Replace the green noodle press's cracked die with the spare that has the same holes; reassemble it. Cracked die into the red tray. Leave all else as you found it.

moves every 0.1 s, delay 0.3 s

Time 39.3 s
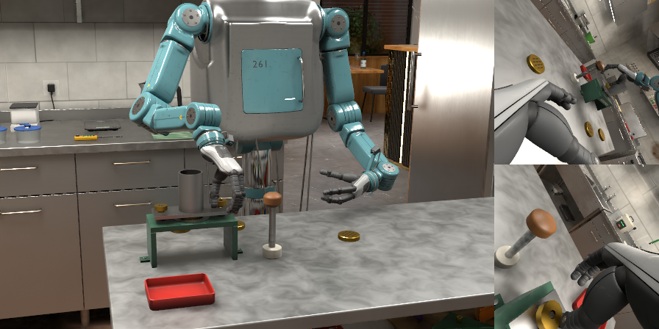C514 R488606587491598484560493420050t509512624i521577625m505578625e433567671 L555616673401487499503469595096t515512623i521394624m504394625e579581754

R490502521t509495501
R480502514t506491502
R476502502t501489502
R478502491t497489501
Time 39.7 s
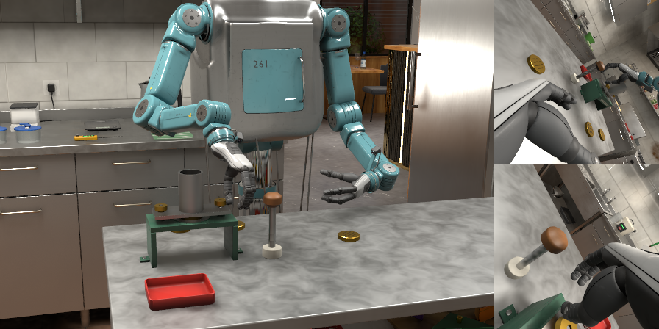C514 R493606594492598484560492421037t515525623i521577625m505578625e435569673 L555617673401487499503469595096t515512623i521394624m504394625e579581754

R485501482t492493500
R495500478t490499500
R500500484t492504500
Rt495507500
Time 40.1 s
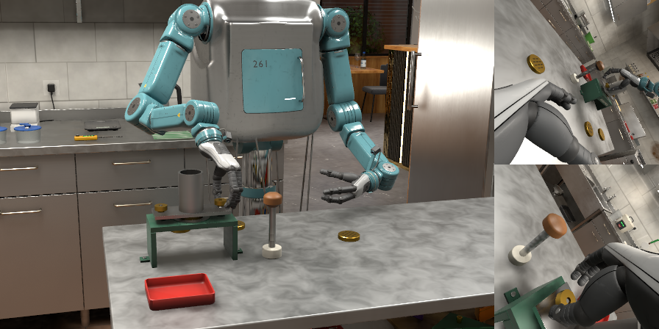C514 R485606594491598485560493420051t523511625i521577625m505578625e429568676 L555616673401487499503469595096t515512623i521394624m504394625e579581754

R500499500t499505500
Rt501504500
Rt503502500
hold
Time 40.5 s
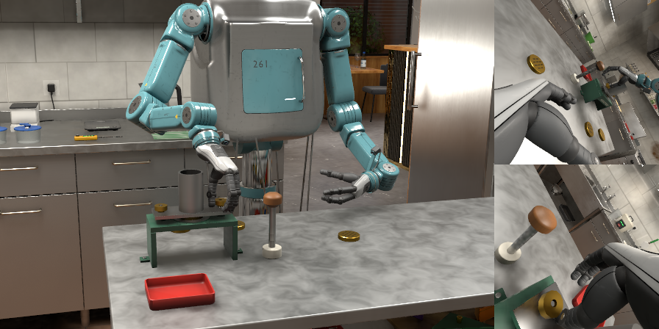C514 R485606589491598484560493420049t513513625i521577625m505578625e430567672 L555616673401487499503469595096t515512623i521394624m504394625e579581754

R505500498t502501500
R513499495
R519499497t502502500
R522499504t504504500
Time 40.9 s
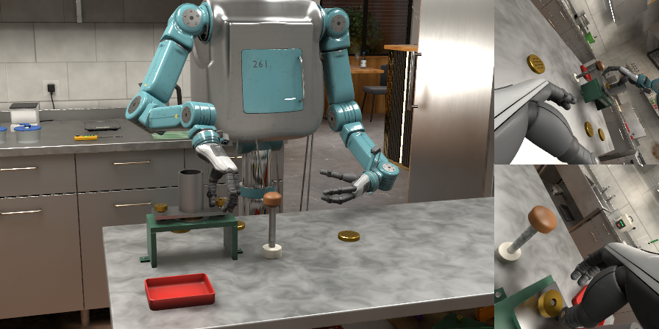C514 R484606589491598484560493420047t514515625i521577625m505578625e430567672 L555616673401487499503469595096t515512623i521394624m504394625e579581754

R517501515t505501500
R507501522
R494501521t503496500
R484501514t500495500
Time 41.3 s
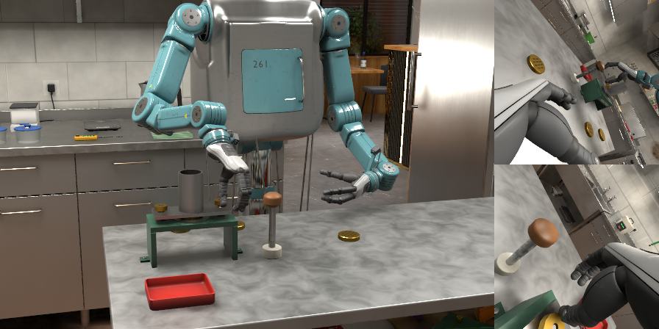C514 R492606589491598484560492421042t514520624i521577625m505578625e435567670 L555617673401487499503469595096t515512623i521394624m504394625e579581754

R480501509t498495500
R479501506t496496500
R484500504t496498500
Rt498500500
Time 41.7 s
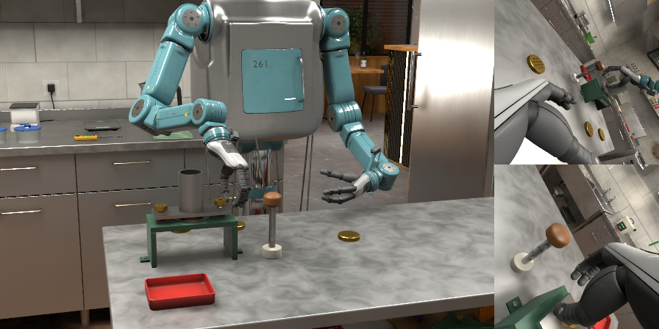C514 R489606596491598484560492420045t520517624i521577625m505578625e432569675 L555616673401487499503469595096t515512623i521394624m504394625e579581754

Rt499501500
hold
hold
R498501500504505497500t500505500i500495500m500495500
